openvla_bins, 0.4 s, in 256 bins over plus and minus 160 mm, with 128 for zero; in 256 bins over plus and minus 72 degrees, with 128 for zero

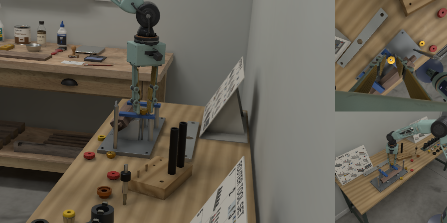R -89 -20 1880, -6 95 31, -87 10 -48, 41. Camera 1558, 6 -95 -30

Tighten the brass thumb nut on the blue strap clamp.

128 128 128 132 69 109 60
